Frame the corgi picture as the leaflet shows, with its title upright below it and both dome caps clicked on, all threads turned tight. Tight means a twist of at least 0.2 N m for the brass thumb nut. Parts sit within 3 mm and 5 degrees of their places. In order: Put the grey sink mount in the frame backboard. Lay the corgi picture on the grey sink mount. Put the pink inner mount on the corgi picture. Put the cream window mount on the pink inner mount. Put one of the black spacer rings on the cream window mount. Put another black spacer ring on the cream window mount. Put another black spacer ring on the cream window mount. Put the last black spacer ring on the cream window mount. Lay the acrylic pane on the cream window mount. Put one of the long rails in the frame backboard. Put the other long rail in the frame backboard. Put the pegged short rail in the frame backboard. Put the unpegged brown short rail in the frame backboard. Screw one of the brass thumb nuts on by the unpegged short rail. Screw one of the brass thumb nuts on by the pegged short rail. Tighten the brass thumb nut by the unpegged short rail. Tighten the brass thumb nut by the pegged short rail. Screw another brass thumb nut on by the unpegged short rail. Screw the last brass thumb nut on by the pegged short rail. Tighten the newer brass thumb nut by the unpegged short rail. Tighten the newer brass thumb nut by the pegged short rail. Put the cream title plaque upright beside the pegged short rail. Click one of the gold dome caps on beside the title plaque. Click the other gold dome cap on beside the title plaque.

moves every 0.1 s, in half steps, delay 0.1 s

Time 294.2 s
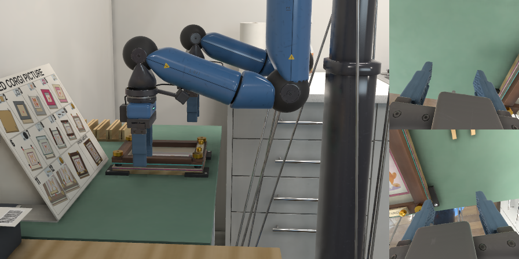C514 R501584630500600498507502600070e578543642 L474586529500600500507500600070e552546530

R492498591
R494510563
R496520534
R497516514
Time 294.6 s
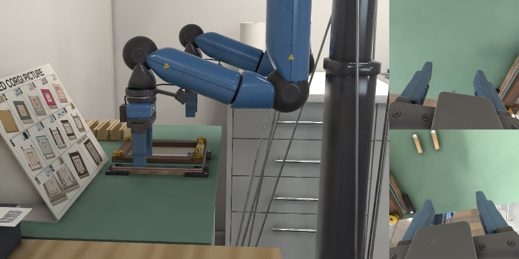C514 R500585646500600499507501600070e577544634 L474586529500600500507500600070e552546530

hold
hold
hold
hold
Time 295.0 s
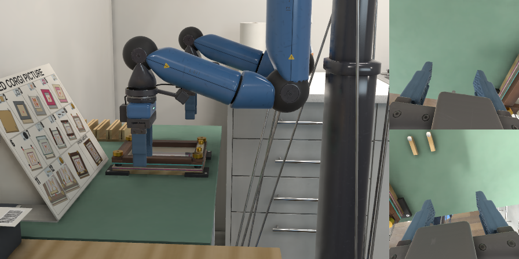C514 R499586647500600500507500600070e576544634 L474586529500600500507500600070e552546530

hold
hold
hold
hold
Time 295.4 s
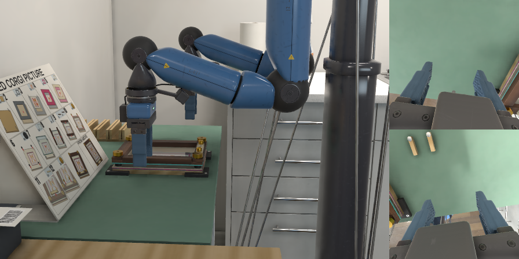C514 R499586647500600500507500600070e577544634 L474586529500600500507500600070e552546530

hold
hold
hold
hold
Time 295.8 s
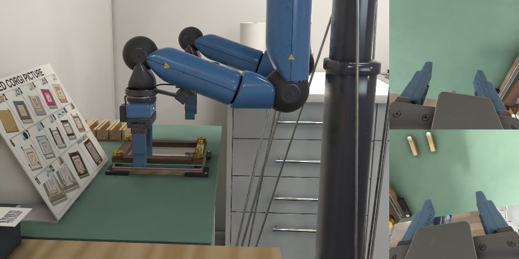C514 R499586647500600500507500600070e577544634 L474586529500600500507500600070e552546530

done
